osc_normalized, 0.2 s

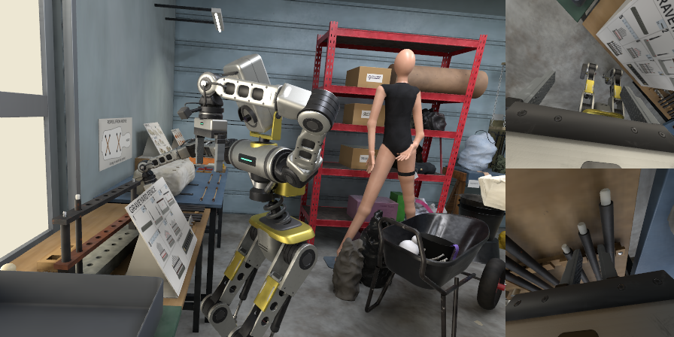R 239 -641 37, -30 17 -94, -51 -86 0, 27. L 357 188 398, 0 0 -100, 0 -100 0, 110. Base. Camera 733 967 541, -55 -82 -17, -83 55 7

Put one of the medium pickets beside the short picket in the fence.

[-0.025, 0.017, -0.083, 0.000, 0.000, 0.000, 0.52, 0.000, 0.000, 0.000, 0.000, 0.000, 0.000, -1.00, 0.000, 0.000, 0.000]
